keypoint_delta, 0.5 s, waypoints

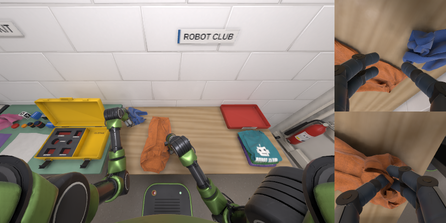R 19 721 253, -8 100 -1, 37 2 -93, 0, tips 0 -8 146, 12 3 147, -12 4 148. L -270 714 457, 24 96 10, -35 -1 94, 32, tips 0 25 146, 12 -24 146, -12 -24 146. Base. Head 0 52. Camera 856, 0 79 61, 100 0 0

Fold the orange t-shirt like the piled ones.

R436506497516502502523500495t500519490i500486493m500483491 L500500499503500498499501506t500500500i500500500m500499500 B500500500 E500504
